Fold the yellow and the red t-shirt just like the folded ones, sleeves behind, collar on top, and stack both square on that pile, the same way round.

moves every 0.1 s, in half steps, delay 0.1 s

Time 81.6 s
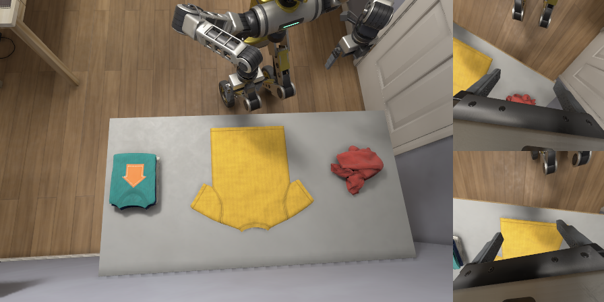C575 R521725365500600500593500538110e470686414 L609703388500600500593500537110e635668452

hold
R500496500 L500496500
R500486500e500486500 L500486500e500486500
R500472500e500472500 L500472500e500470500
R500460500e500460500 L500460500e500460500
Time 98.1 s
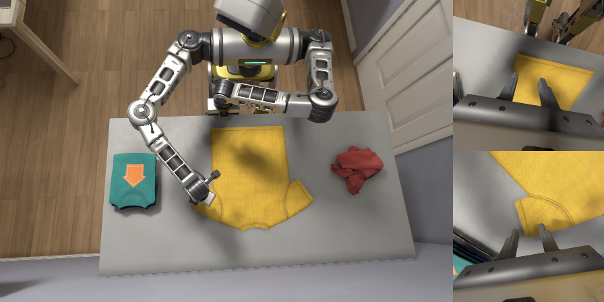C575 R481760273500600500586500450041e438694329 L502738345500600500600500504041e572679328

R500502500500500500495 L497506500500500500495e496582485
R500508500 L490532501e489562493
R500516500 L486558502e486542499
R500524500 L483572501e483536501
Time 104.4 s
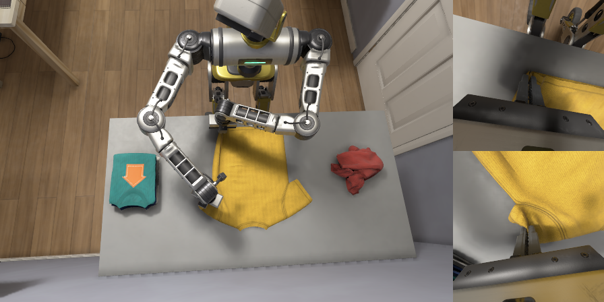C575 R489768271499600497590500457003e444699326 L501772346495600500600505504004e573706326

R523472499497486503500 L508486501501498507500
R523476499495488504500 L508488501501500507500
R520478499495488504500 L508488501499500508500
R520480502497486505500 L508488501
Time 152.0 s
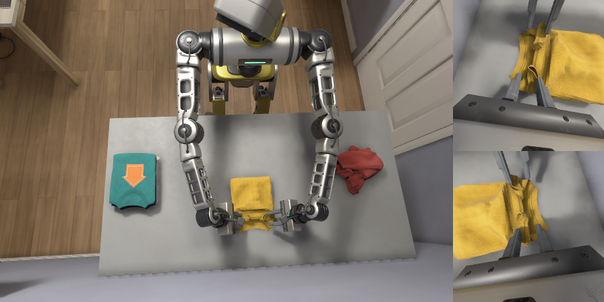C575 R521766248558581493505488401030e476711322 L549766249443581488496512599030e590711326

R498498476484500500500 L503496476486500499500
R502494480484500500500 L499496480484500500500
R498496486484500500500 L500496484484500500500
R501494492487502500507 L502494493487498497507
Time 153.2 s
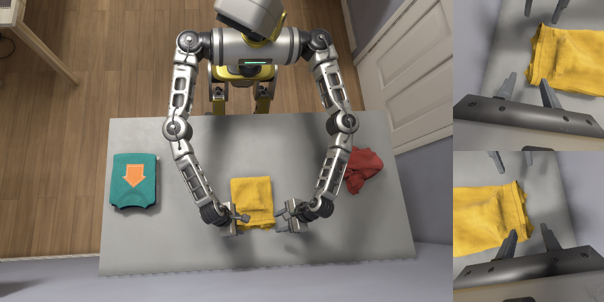C575 R520754245549585480504475403048e462706322 L554754247453585476496525597048e604703328

R498488504
R498496501501500502503 L501496502500500500503
hold
hold
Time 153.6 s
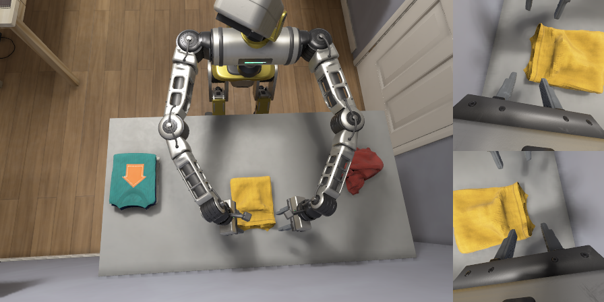C575 R519751246547586480504475403051e461705322 L555751248454586476495525597051e606702328

hold
hold
R503500503503504500500 L503498500
R504500505504508502505 L505494503
R506500508507514502500 L511490507503500500500
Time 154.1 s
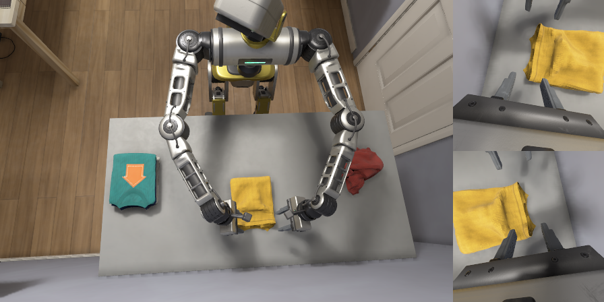C575 R520751247546586481502477403056e461704322 L555751248454586476496524597051e606701328

R506500510508518501506 L515490508
R509502514511522504500 L517488511501500502500
R509502514512526505505 L519486516503500503500
R511502517514528504500 L521486519
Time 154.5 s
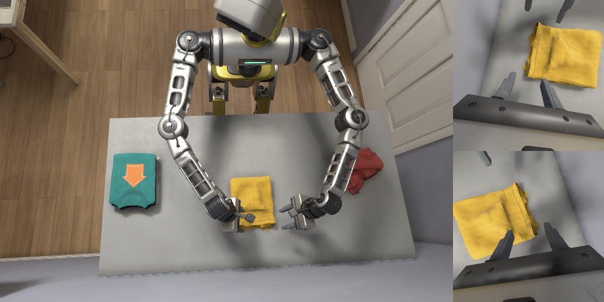C575 R522752249541589480487485402067e461703322 L559748250453586478495523597051e611700330

R509504516514528504506 L522488520503502500500
R510504515514528504500 L521488522503502500500
R511502517514526504506 L522488523504500502500
R511502517514526504500 L522488526
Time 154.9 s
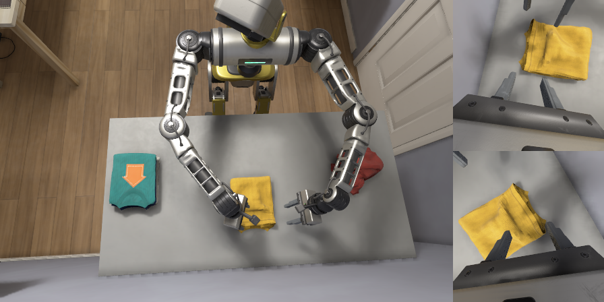C575 R524752253535592482467494406079e462702321 L563746255453586480495520598051e617699333

R510502515512528505505 L522488526503500503500
R510504515512528505500 L523490528
R509504516514526504506 L523492528504502502500
R511504517513526503500 L522494529e530490517
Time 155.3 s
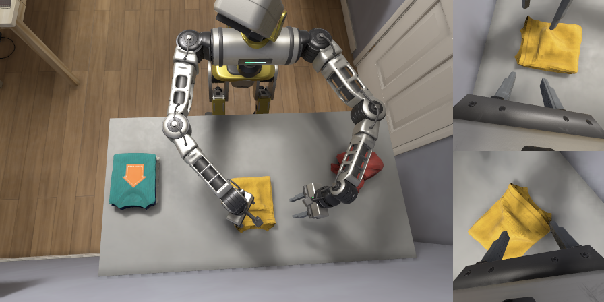C575 R526753256528595484449501414090e465700321 L568744261451585481495519598051e625698337

R510504515514528504503 L523494530503500500500
R510504515511528507500 L526494533506500500500
R510504515509528508503 L527494535507500502497
R509506516509528508500 L527496538508500501500
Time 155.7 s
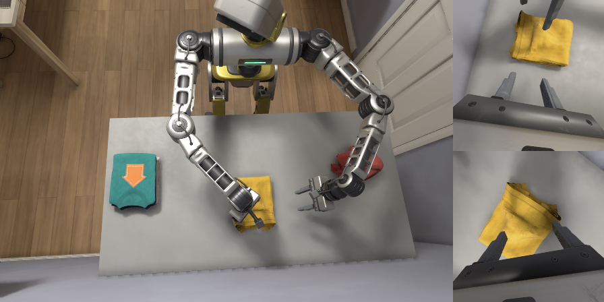C575 R528754259521597487432505427096e469699320 L573742268451586484495515599048e631697342

R509508516509528508503 L528496539508500501500
R510510515509528508500 L530494542507500499500
R510510515509528508503 L532496544507500499500
R510510515508528509500 L530496548508500501500
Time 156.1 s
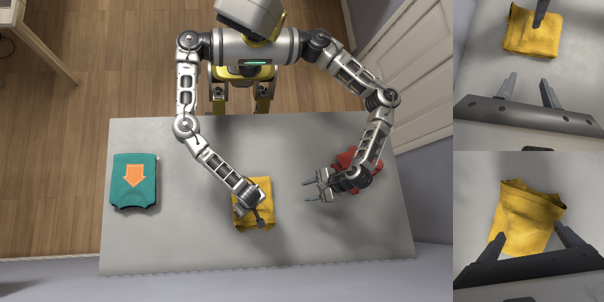C575 R530756263513599490418506443102e473699320 L580741277451586489495510599048e638696348

R510512515508528509503 L530496551508502501497
R509516516509528508500 L529496554508502501500
R507518515509528508503 L526498556508500501500
R507518515509526508500 L523498559508500501500
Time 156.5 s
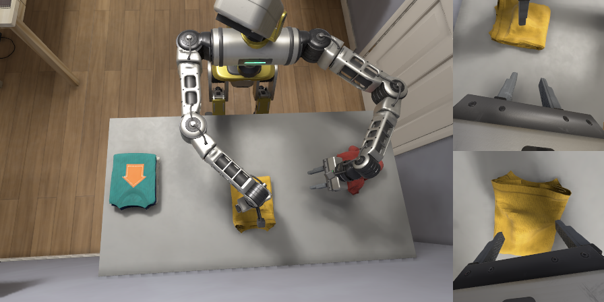C575 R532759266505600495408503462108e479700321 L586740288450587494496504600045e645697356

R509520514508528506500 L523498562
R507524512505528506500 L520500567506500500500
R506528510504528505500 L515500568506500500500
R504534507503526503500 L511500569
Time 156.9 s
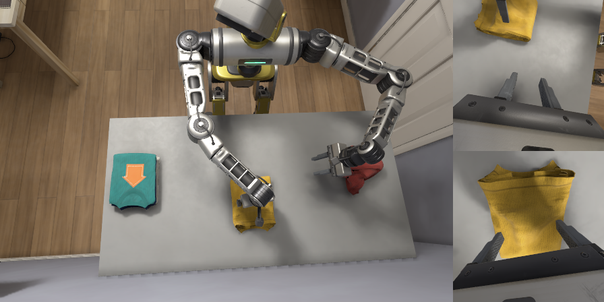C575 R533764268500600499402500481108e484702321 L590740302450587497495501600045e651697367

R504538505501522502500 L507500567
R504534505500516500500 L505500556
R503524503500512500500 L504500539
L501500520
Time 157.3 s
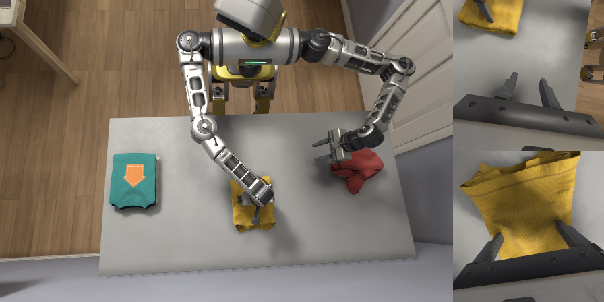C575 R534771269500600500400500495108e485705322 L591740314450587497495500600045e655697377

R500504500
hold
hold
hold
R499502498
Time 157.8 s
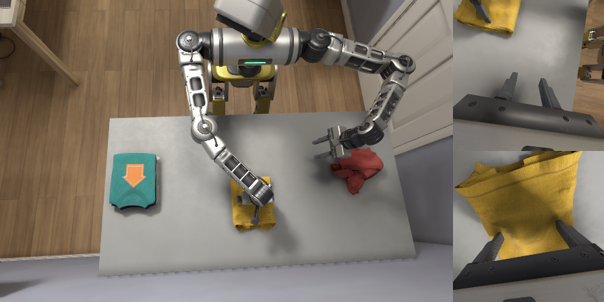C575 R534771269500600500400500495108e485706322 L591740315450587498496500600045e655697378

hold
R500504500
hold
R500502500
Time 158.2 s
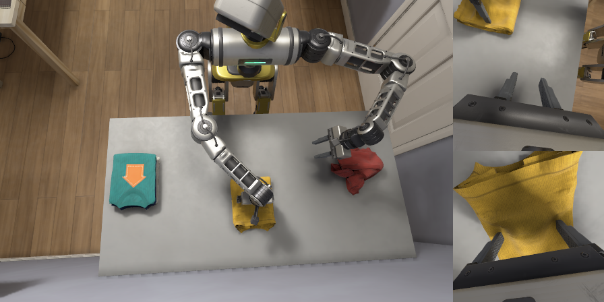C575 R534772269500600500400500495108e486706322 L591740314450587498496500600045e655697378

R500502500
R500504500
R498504501502498499500
R495502504500494500500
R492502506500486500500
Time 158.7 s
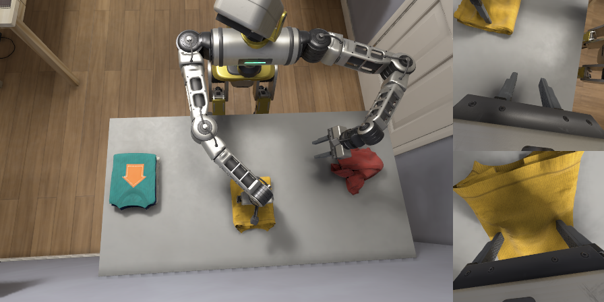C575 R534772270500600500400500493108e485706322 L591740314450587498496500600045e655697378

R489502509500478500500
R486502512500474500500
R485502513500472500500
R483504514500470500500
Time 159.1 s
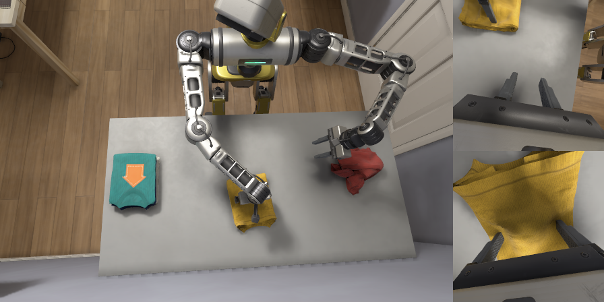C575 R531773272500600500403500475108e479706321 L591740314450587498496500600045e655697378

R483504514500468500500
R484502516500466500500
R483502517500466500500
R482504515501466502500
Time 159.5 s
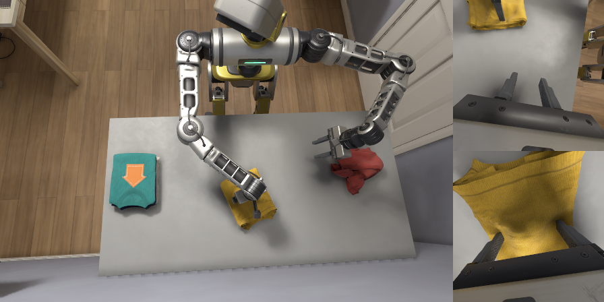C575 R528773275501600499412500453108e472706321 L591740314450587498496500600045e655697378

R482504515501466502500
R484504516500468500500
R483504514500470500500
R485504513501474502500
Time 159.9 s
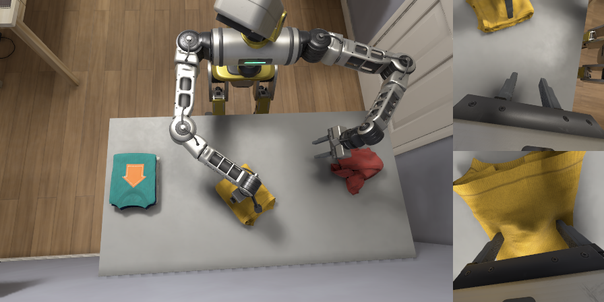C575 R524773278501600499426500433108e467705321 L591740315450587498496500600045e655697378

R489504509501480502500
R492504506501488502500
hold
hold
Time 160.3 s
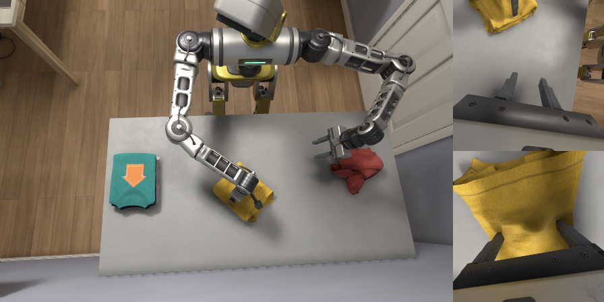C575 R523773280500600500433500426108e465705321 L591740315450587498496500600045e655697378

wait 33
R498504501500498500500
R497506505500492500500
R492506509500486500500
R489504512501480502500
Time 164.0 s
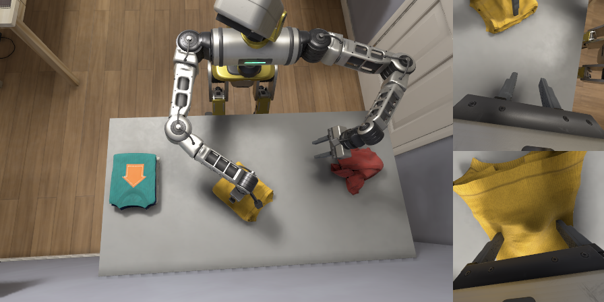C575 R522773280501600500436500423108e463705321 L591740315450587498496500600045e655697378

R486504512501474502500
R483506514501470502500
R482506515500468500500
R483504517500466500500
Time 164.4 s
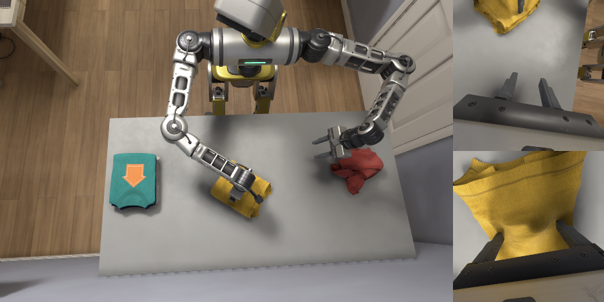C575 R519773283500600500452500412108e459705322 L591740315450587498496500600045e655697378

R483506517501466502500
R483506517501468502500
R482506515501468502500
R482506515500466500500
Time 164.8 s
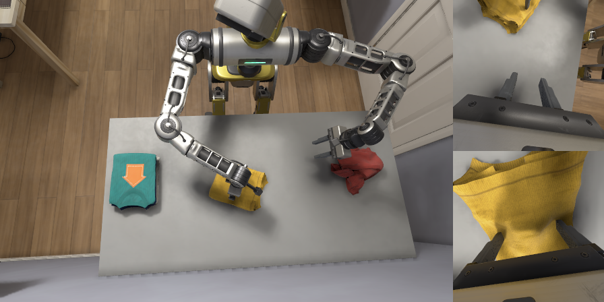C575 R516773286500600500475500403108e455704323 L591740315450587498496500600045e655697378

R482506515500466500500
R482506515501466502500
R483506517500466503500
R483506517498468501500
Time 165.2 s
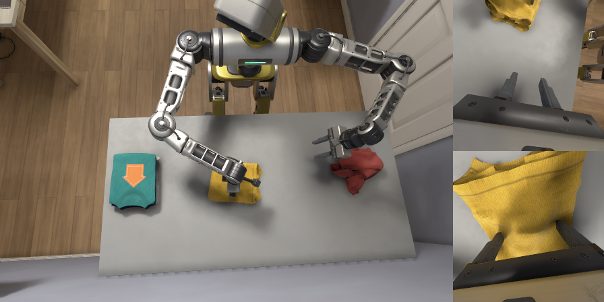C575 R512774289500600500500500400108e450704324 L591740315450587498496500600045e655697378

R481506518500468500500
R480506517501466502500
R482506515501466502500
R483506514500466500500
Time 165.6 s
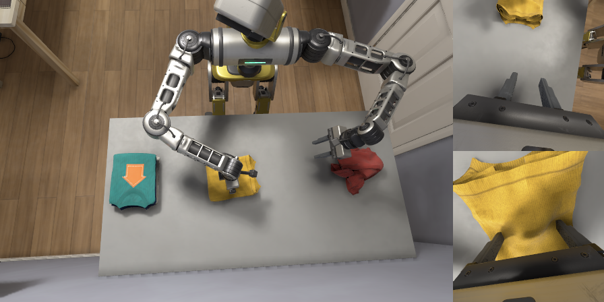C575 R509774293500600500524500403108e446703326 L591740315450587498496500600045e655697378

R482506515500466500500
R482506515500466500500
R482504515500468500500
R482504515500468500500
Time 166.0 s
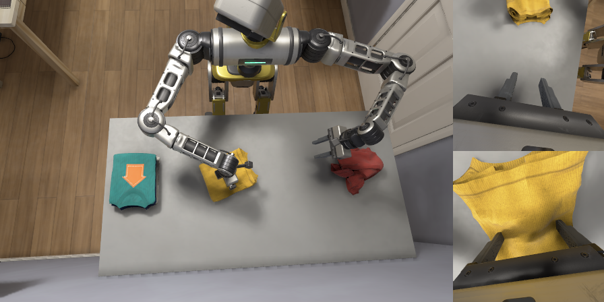C575 R505774296500600500547500412108e442703328 L591740315450587498496500600045e655697378

R482506515500466500500
R482506515500466500500
R483506517501466502500
R482506515501466502500
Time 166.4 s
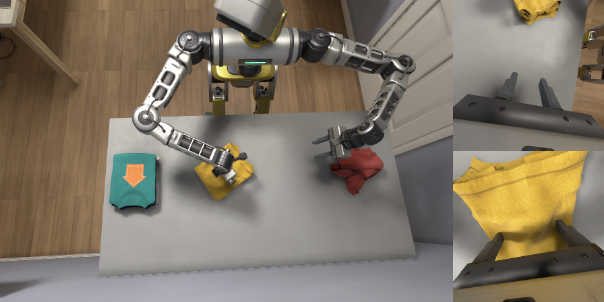C575 R502774299500600500567500426108e438702329 L591740315450587498496500600045e655697378

R482504515500468500500
R482504515500468500500
R482506515500466500500 L500500500
R482506515500466500500
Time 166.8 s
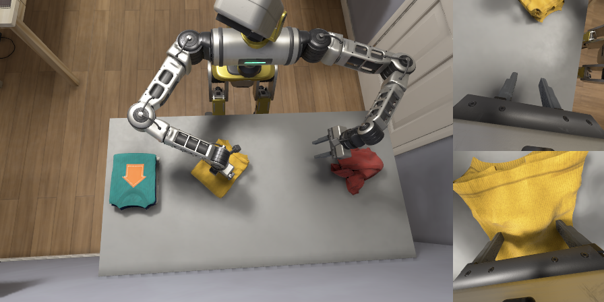C575 R498774302500600500583500444108e434702332 L591740315450587498496500600045e655697378

R482504515500466500500
R482504515500468500500
R484506516500468500500
R483506514501466502500
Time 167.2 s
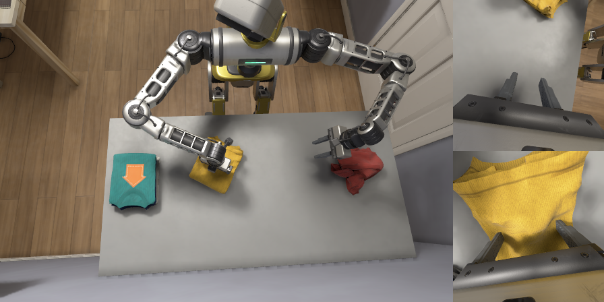C575 R495773306500600499594500466108e430702334 L591740315450587498496500600045e655697378

R482504515501466502500
R482504515502468499500
R483504514502470499500
R485506513500472500500
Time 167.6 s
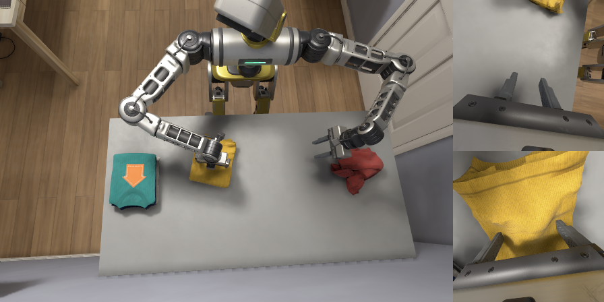C575 R491773309500600500599500489108e426701337 L591740315450587498496500600045e655697378

R488504510500476500500
R491504508500482500500
R494504505500490500500
R497504503
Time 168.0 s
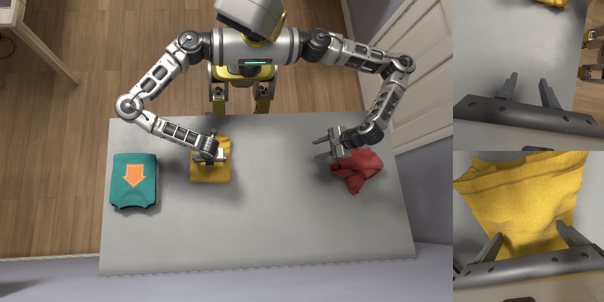C575 R489774311500600499600500505108e425701338 L591740315450587498496500600045e655697378

hold
hold
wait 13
R500488500 L497500497
R500470500503502500500 L493500495
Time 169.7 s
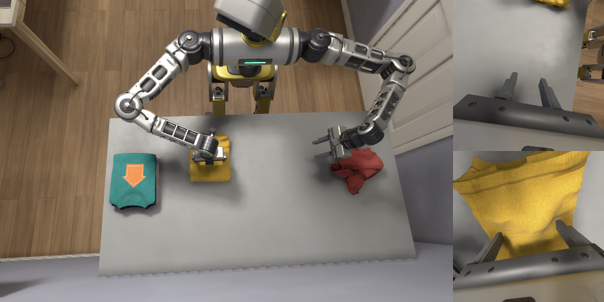C575 R489773311500600499600500506108e424700339 L591740314450587498496500600045e655697377

R499450498 L489500493500500503500
R502438499502504499497e496486501 L488500495e498492491
R504442499503514495500e494476505 L489500493500500503500e497492497
R506458500505522493491 L488500492
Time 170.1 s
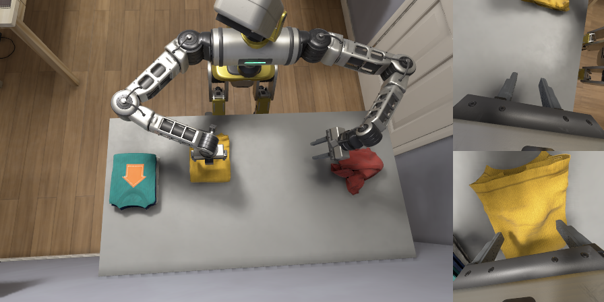C575 R489761311501600501600499501108e423696340 L589740313449586498496500600045e655696376

R513466500505528491500 L491502492
R520470499505530488490 L492500494
R524472498505530488500 L493500495500500503500
R529476497507530489494 L493500495
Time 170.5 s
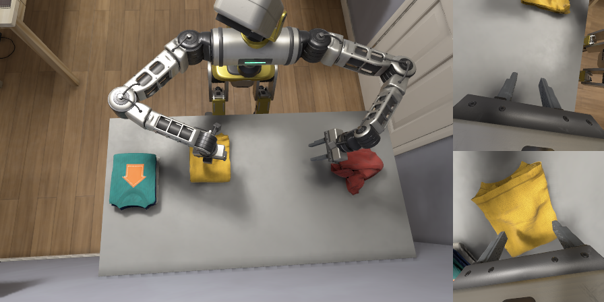C575 R493754311510599504598491480093e423694340 L587740312448585498496500600045e654696374

R536478496505530491500 L493502495
R537482495504530489495 L493500495
R539484496505530488500 L493500495
R540484495505530488494 L495500494500500503500
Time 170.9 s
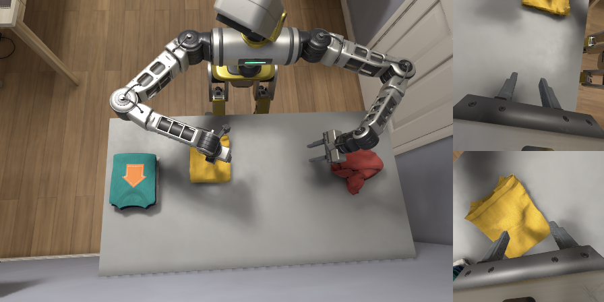C575 R501750310519598505590485459082e425694338 L586740311447585498496500600045e654696373

R540486495505528488500 L495500494
R540488495505530488494 L495502497
R539490493504530489500e511496491 L493500495
R539490493505530491496e511494491 L493502495
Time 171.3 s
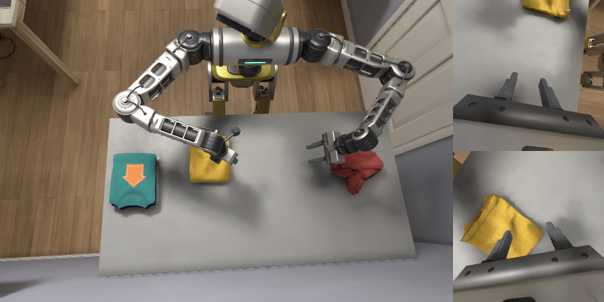C575 R509747309528596503577480439070e428694336 L584740310446584498496500600045e653696371

R536492493509528489500e515496490 L493502495500500503500
R535492494512528490497 L493502495
R535490494512528490500 L494498492
R535490494512526490496 L492500494
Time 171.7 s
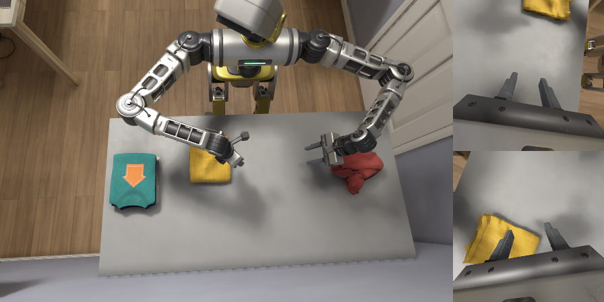C575 R517745308535593504561480423063e431693334 L583741308445584498496500600045e653697370

R536492493514526488500 L492502494
R538492492514528488496 L494502492500498503500
R539494493514528488500 L494500492
R538494492515528490497 L492500494
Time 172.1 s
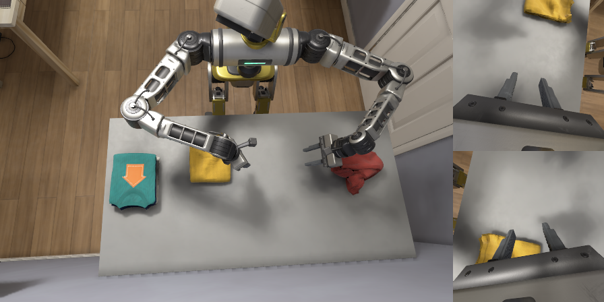C575 R525744306544590505542484411055e434695331 L581741307444583497495500600045e652698368

R538494492515526490500 L492502494
R538494489512526490496 L492502494
R539494491512528490500 L492502494500500503500
R538494489512528490500 L494502492
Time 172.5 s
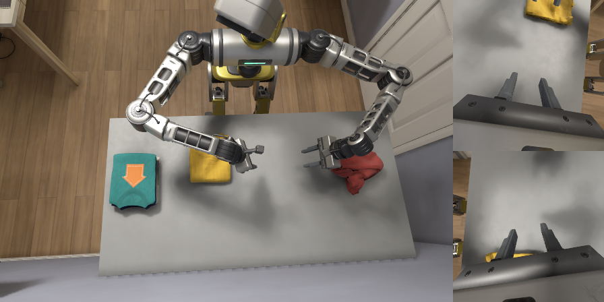C575 R533743304551586505523492403048e438696329 L580741305444583497495500600045e651698367

R535496489512524490500 L494502492
R532498491511520491496 L494500492
R523500493508516494500 L493500495
R516500497505512496500
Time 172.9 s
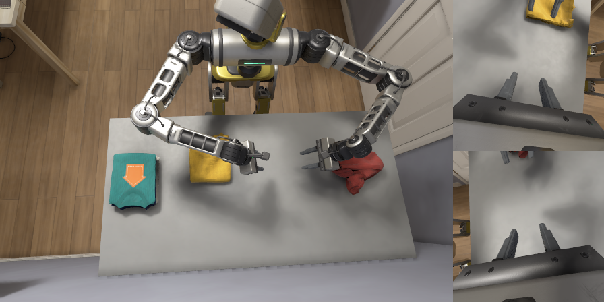C575 R540742302557582503507499400044e441697328 L578741304443582497495500600045e650698365

R509500498 L499500498
hold
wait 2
B500500498
B499500494
